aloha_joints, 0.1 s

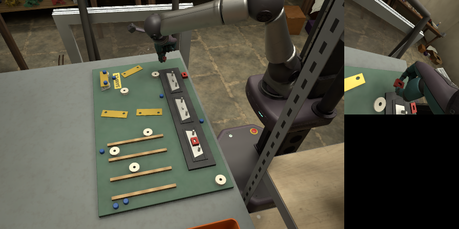R joints -14 34 -41 87 -16 72 102, 485 -226 76, 0 0 -100, -49 -87 0, 7, tips 15 32 124, 16 64 125, 6 44 66, -10 41 58, -21 41 53. Torso joints 508. Base. Camera 655 669 737, -15 -65 -75, -97 23 1
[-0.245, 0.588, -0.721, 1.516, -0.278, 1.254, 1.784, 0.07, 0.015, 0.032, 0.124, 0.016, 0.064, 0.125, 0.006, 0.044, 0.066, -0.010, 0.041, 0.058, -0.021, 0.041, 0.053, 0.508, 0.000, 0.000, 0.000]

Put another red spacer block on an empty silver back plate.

[-0.298, 0.496, -0.707, 1.633, -0.369, 1.111, 1.682, 0.00, 0.016, 0.043, 0.121, 0.017, 0.054, 0.122, 0.006, 0.044, 0.063, -0.011, 0.042, 0.056, -0.021, 0.041, 0.051, 0.508, 0.000, 0.000, 0.000]
